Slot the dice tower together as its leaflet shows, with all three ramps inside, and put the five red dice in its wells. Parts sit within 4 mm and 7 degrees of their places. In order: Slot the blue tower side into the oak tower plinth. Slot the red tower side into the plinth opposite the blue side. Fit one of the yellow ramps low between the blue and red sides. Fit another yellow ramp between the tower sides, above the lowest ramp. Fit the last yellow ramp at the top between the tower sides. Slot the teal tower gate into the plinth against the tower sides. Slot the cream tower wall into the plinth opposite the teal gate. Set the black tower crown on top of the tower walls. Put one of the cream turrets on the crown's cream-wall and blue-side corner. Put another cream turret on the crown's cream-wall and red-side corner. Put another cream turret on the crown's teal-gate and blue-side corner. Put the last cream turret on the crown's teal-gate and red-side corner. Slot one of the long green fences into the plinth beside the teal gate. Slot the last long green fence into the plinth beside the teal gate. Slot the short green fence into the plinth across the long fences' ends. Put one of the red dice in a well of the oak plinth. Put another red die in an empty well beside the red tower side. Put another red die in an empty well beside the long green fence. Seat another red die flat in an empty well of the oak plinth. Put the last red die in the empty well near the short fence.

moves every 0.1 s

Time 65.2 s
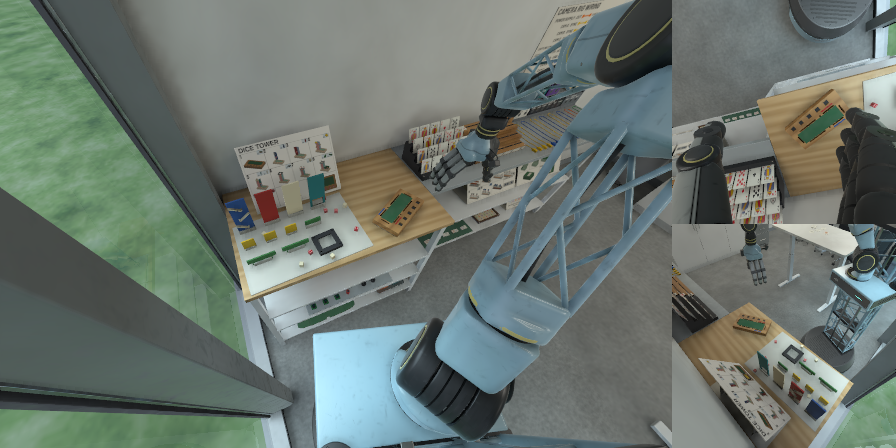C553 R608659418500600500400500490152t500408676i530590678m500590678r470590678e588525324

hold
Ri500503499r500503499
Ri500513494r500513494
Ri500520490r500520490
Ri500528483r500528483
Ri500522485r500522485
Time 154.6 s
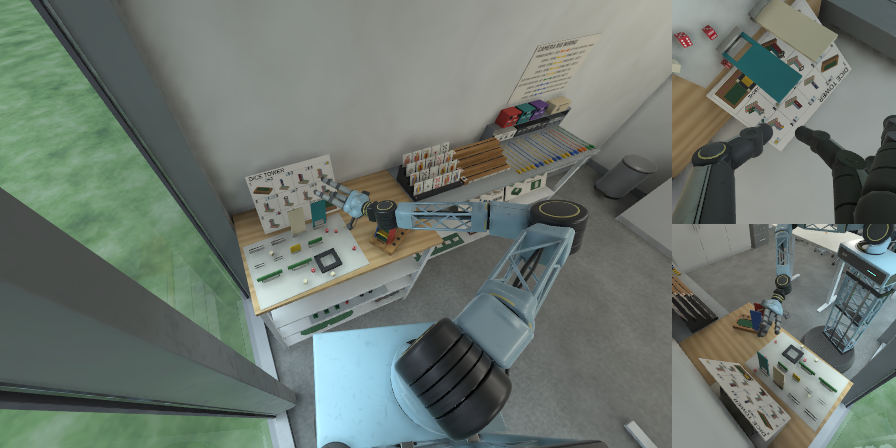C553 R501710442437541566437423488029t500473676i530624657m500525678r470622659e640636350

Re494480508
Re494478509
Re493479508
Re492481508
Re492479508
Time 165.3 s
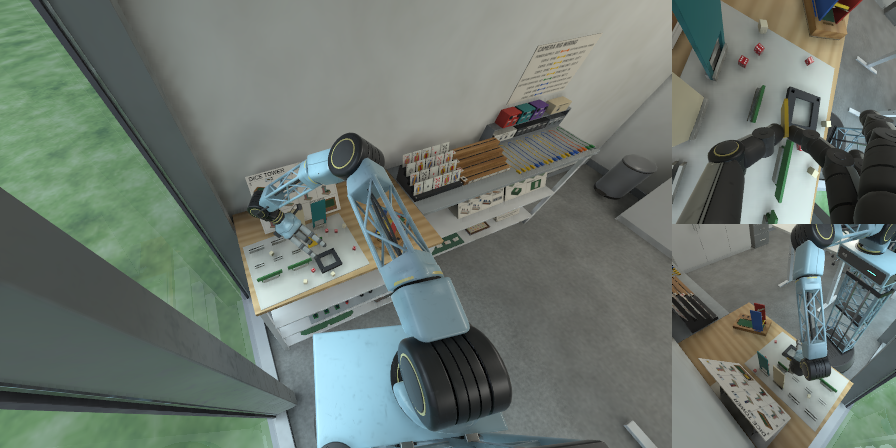C553 R470744412557582495556457430001t500488676i530605671m500512678r470605671e513613386

R563479505471483491500e539501509
R562479505470483489500
R562480505470482487500
R562481505472483485500
R562482504474483483500e501501500
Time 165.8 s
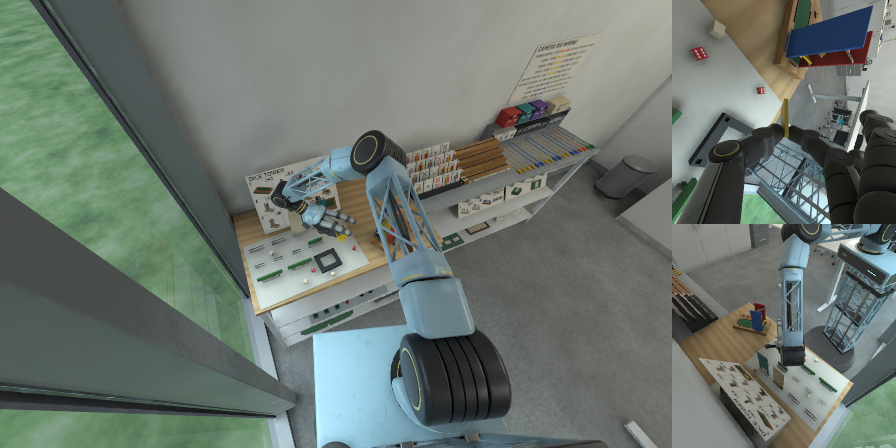C553 R502733414575562479559422479001t500488676i530605671m500512678r470605671e527614389

R562482504476483482500e489492497
R561481504478484482500e480484494
R560480504480485482500e476483493
R556482504482486482500e474486492
R548485504485487484500e476491493
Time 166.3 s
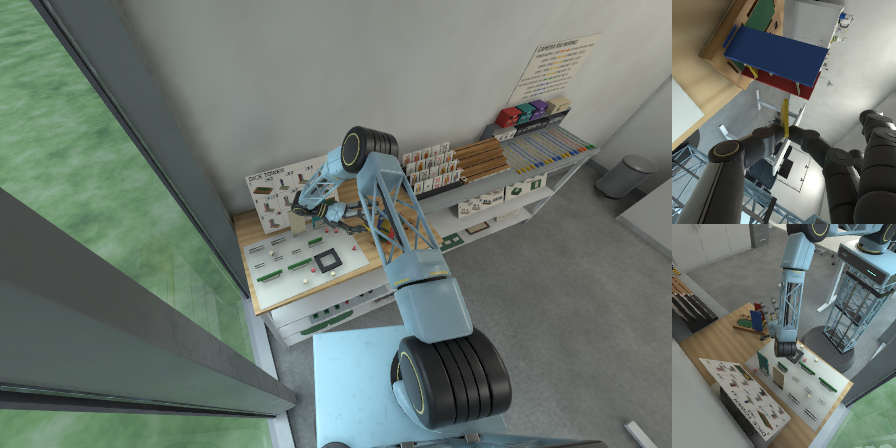C553 R532724416594530484533408523001t500488676i530605671m500512678r470605671e520608387

R538489503488489486500e483497495
R525492502492492489500e487502497
R514496501495494492500e487503497
R506499501e485501496
R502500500499498498500e486500496
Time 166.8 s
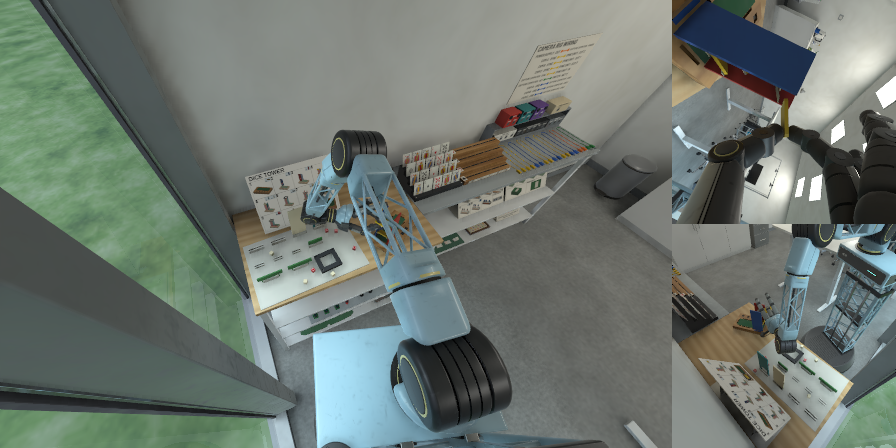C553 R542721417598516492518408536001t500488676i530605671m500512678r470605671e514607385

Re490499497
hold
hold
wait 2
R500499500
hold
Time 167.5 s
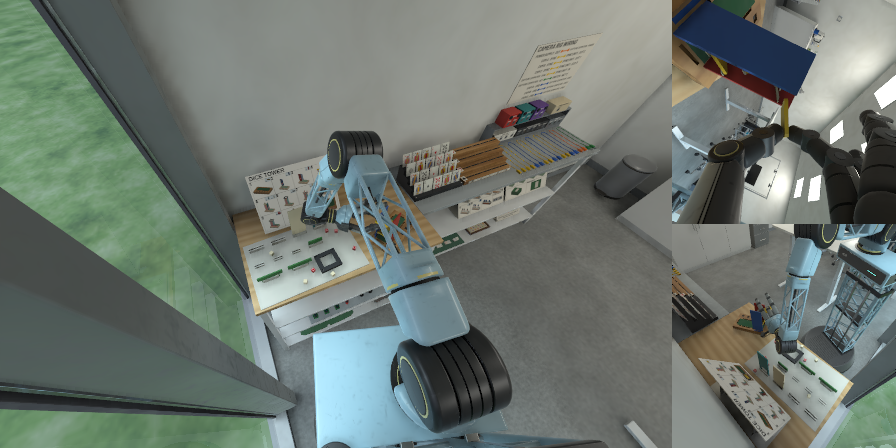C553 R542721417599515493517408536001t500488676i530605671m500512678r470605671e511607385

hold
hold
R501500501501500499500
R502501502
R502501502501499499500
R502501503
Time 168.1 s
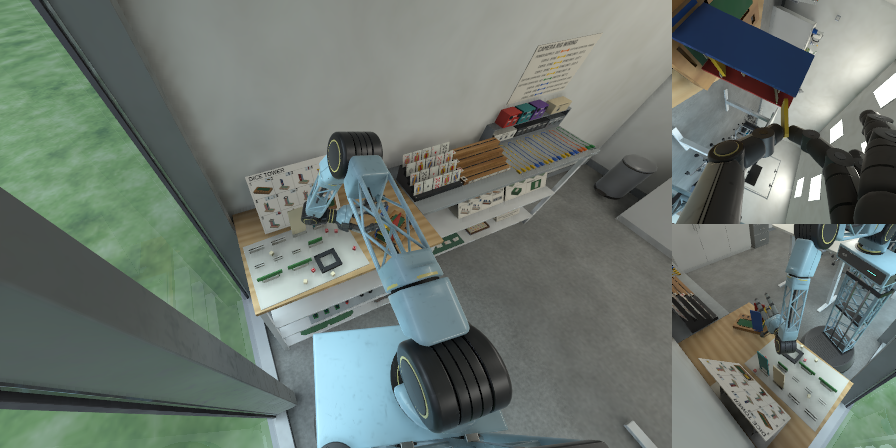C553 R542721417599514493516408535001t500488676i530605671m500512678r470605671e511608385

R502501503
R503502504
R504503504
R504503504
R504503504
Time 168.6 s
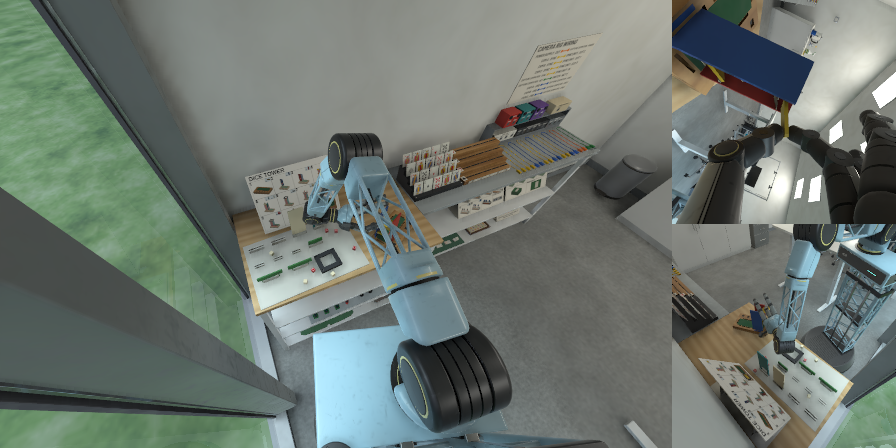C553 R544722419599514494516408535001t500488676i530605671m500512678r470605671e511609385

R503503504
R503503504
R503503504
R504503504
R504503504
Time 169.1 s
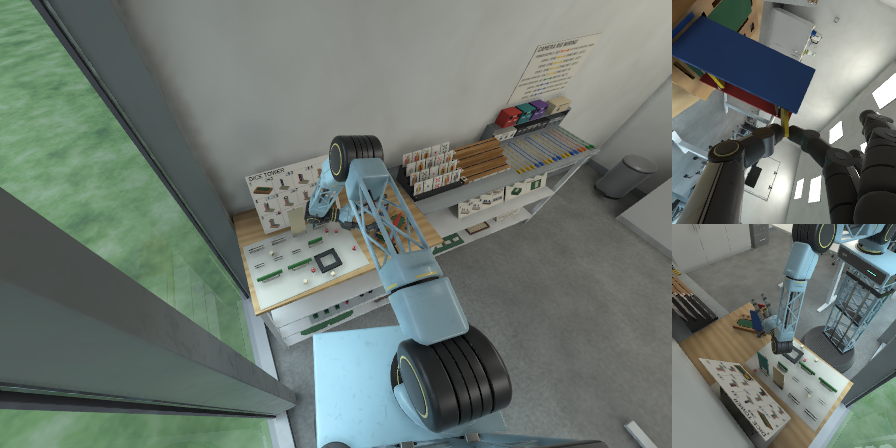C553 R545724421599514494516408535001t500488676i530605671m500512678r470605671e512611386

R504502504
R504502504
R504502505
R503503505
R503503505
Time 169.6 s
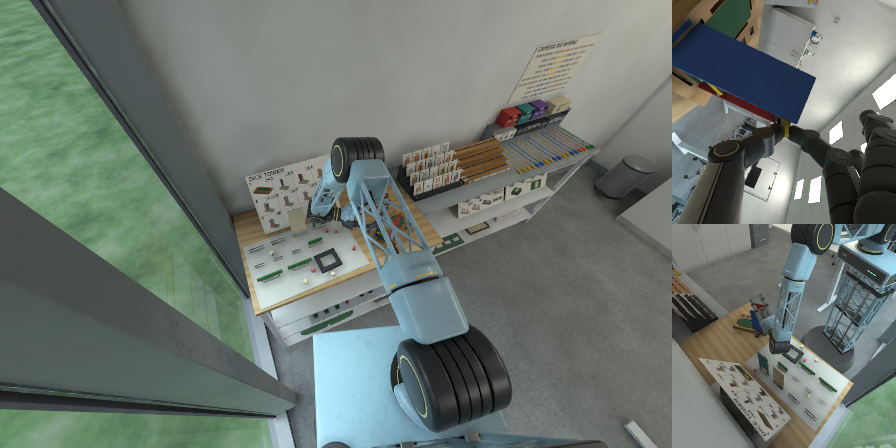C553 R547725424599514493516408535001t500488676i530605671m500512678r470605671e513613386

R503503504
R504503503
R502502502
hold
hold
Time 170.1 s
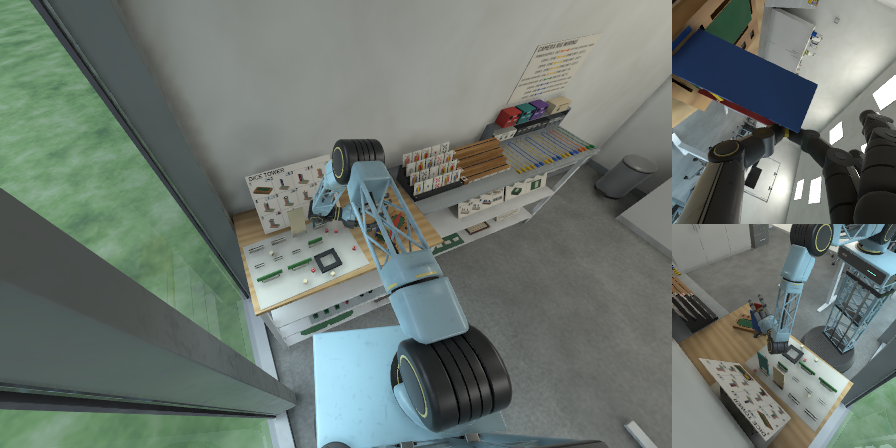C553 R548726425599514494516408535001t500488676i530605671m500512678r470605671e513614386

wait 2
Rt500502499m500498499
Rt500500499m500499500
Rt500499500m500501500
Rt500499500
Rt500499500m500501500
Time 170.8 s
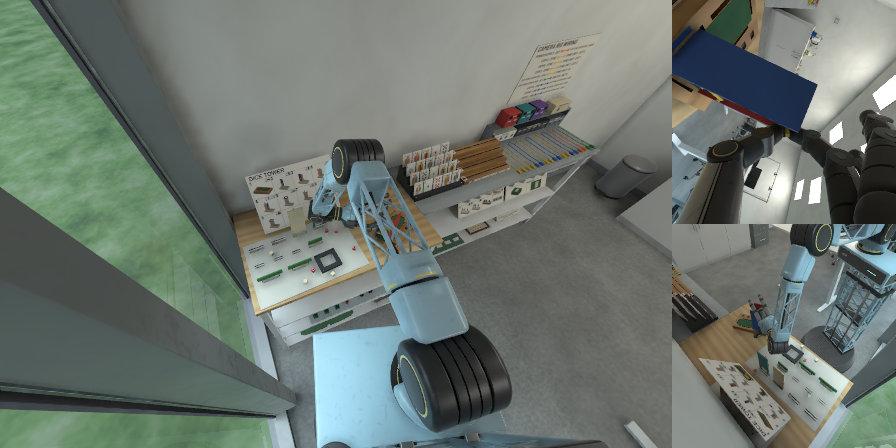C553 R548726425599514494516408535004t500487676i530605671m500514678r470605671e513614386

Rt500498500m500501500
Rt500496500m500503500
Rt500497500
Rt500496500i500507495m500502500r500507495
Ri500513491m500499500r500513491
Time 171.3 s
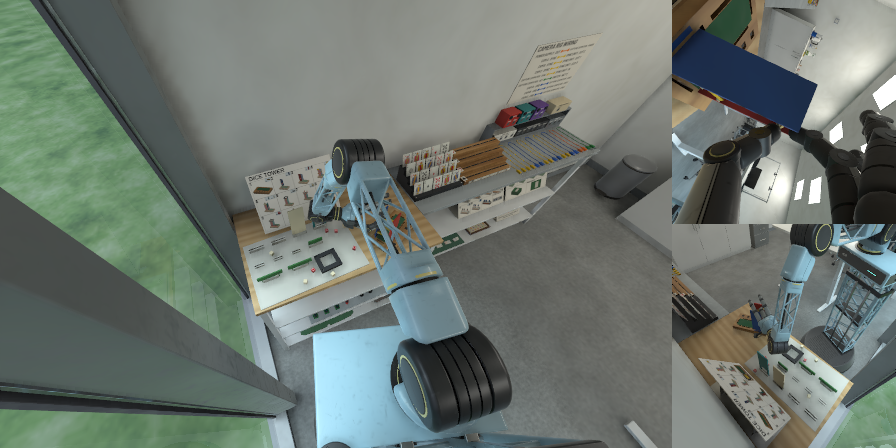C553 R548726425599514494516408535010t500483676i530606671m500517678r470606671e513614386

R498498496i500515490m500499500r500514490
R493494490i500511492r500511492
R489491486i500507494r500508494
R488491485i500504497r500506496
R491493489i500503497
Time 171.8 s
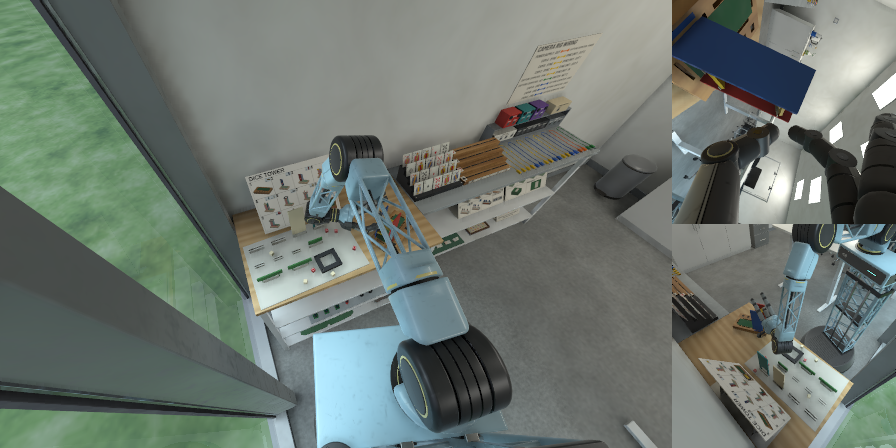C553 R545723420599514494515408535011t500482676i530620662m500516678r470623658e512610385

Ri500505496r500501499
R500499498500501500500i500503497
Rr500502498
R500500500r500504497
R499500501500501501500t500498500m500502500
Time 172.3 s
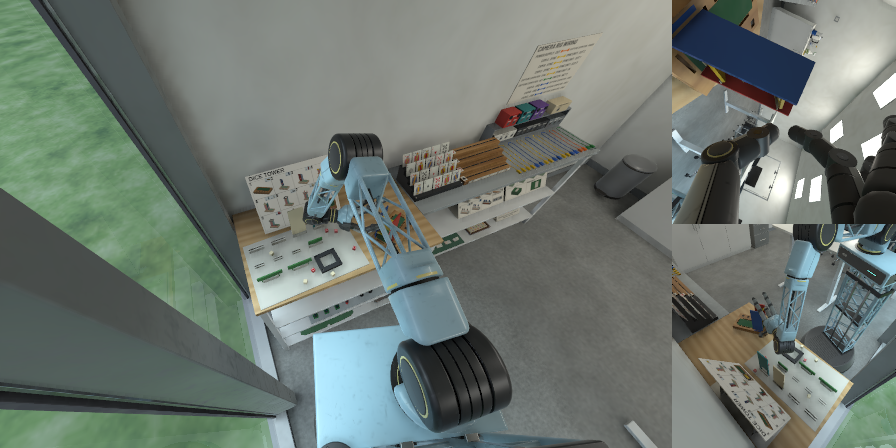C553 R543722419599514493516408535011t500481676i530624657m500516678r470623659e511609385

R496498503502503504500t500495500m500506500r500502498
R491496506504507508500t500492500m500509500
R480492512506513513500t500492500m500508500
R468488518509517518500
R456483525513521522500
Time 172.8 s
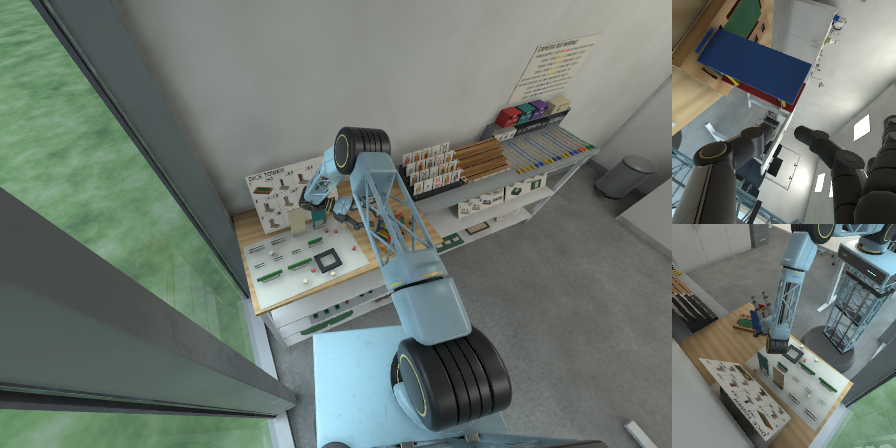C553 R535720423593531480536410523028t500473676i530625657m500525678r470625657e516605385

R449480528516524524500
R445479530518525524500
R445480530520525522500
R445482528523525520500
R447484526525526519500
